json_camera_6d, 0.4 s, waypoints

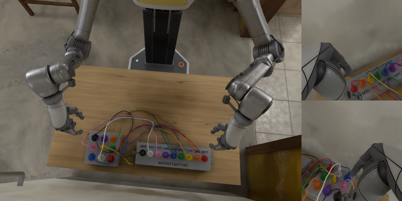R -278 94 826, 33 31 89, -1 95 -32, 24, tips 14 23 134, 16 79 135, 7 47 81, -11 44 72. L 246 151 823, -32 25 92, 18 -93 31, 22, tips 14 -24 134, 17 -77 136, 6 -47 81, -11 -43 72. Base. Camera 1045, -1 -31 -95
{"right": {"position": [-0.278, 0.094, 0.826], "rotation": [0.945, -0.093, -0.313, -0.015, 0.946, -0.324], "gripper": 0.024, "thumb": [0.014, 0.023, 0.134], "index": [0.016, 0.079, 0.135], "middle": [0.007, 0.047, 0.081], "ring": [-0.011, 0.044, 0.072]}, "left": {"position": [0.246, 0.151, 0.823], "rotation": [-0.931, -0.261, -0.253, 0.176, -0.933, 0.314], "gripper": 0.022, "thumb": [0.014, -0.024, 0.134], "index": [0.017, -0.077, 0.136], "middle": [0.006, -0.047, 0.081], "ring": [-0.011, -0.043, 0.072]}, "base": [0.000, 0.000, 0.000]}

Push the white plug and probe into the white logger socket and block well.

{"right": {"position": [-0.278, 0.068, 0.831], "rotation": [0.943, -0.140, -0.300, 0.039, 0.947, -0.320], "gripper": 0.025, "thumb": [0.014, 0.023, 0.134], "index": [0.016, 0.079, 0.135], "middle": [0.007, 0.048, 0.081], "ring": [-0.011, 0.044, 0.072]}, "left": {"position": [0.280, 0.127, 0.824], "rotation": [-0.923, -0.307, -0.232, 0.231, -0.925, 0.303], "gripper": 0.022, "thumb": [0.014, -0.024, 0.134], "index": [0.016, -0.077, 0.135], "middle": [0.006, -0.047, 0.081], "ring": [-0.011, -0.043, 0.072]}, "base": [0.000, 0.000, 0.000]}
